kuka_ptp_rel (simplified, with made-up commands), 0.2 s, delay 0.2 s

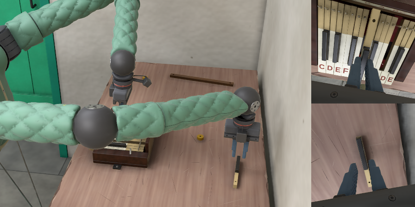R joints 99 14 -108 57 -74 81 -45, 1012 -44 72, 0 0 -100, 100 -8 0, 23. L joints 114 37 -110 124 -75 76 81, 595 67 118, -4 0 -100, -1 -100 0, 10. Torso joints 545. Base. Camera 892 -1284 1024, -11 84 -53, 99 13 1

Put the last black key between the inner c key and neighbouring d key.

L: PTP_REL {A1 -0.08, A2 -0.01, A3 -0.05, A4 0.01, A5 -0.10, A6 -0.05, A7 0.02}
L: GRIP(0.0)
